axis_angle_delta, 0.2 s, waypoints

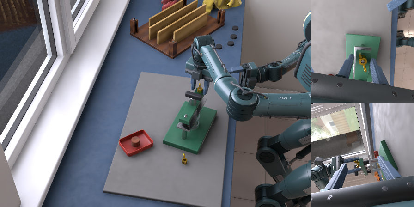R 402 -75 125, 91 41 -1, -1 0 -100, 76. L 499 43 164, 0 -1 -100, -94 35 0, 40. Base. Camera 428 1337 1305, 13 -71 -69, -98 -19 1

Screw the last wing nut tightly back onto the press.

left position: 0.0 0.0 0.1; rotation: -0.05 0.34 -0.94 0.3
base: 0.0 0.0 0.0
